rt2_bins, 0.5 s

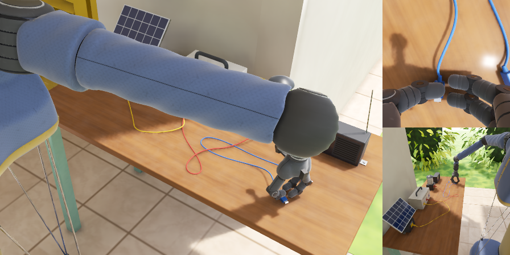R 605 -641 13, 3 8 -100, 92 -40 -1, 3, tips 0 -13 158, 15 12 160, -15 12 160. Base. Camera -352 -986 1068, 62 47 -63, 61 -79 2

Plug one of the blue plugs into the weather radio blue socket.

0 129 131 128 155 131 128 249 128 128 128 128 128 128 128 128 128 128 128 128
